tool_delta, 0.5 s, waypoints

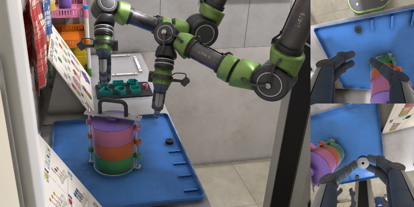R -158 539 1241, -1 100 0, -5 0 100, 16, tips 0 -17 145, 12 18 146, -12 15 146. L 18 606 1159, -11 99 13, -7 12 -99, 30, tips 0 24 145, 12 -23 147, -12 -24 146. Base. Camera 761, 1 45 89, 100 -2 0

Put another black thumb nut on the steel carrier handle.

R527374475500502481485t500511496i500487495m500493498 L554476599486512491501t500499500i500500500m500500500 B500500500
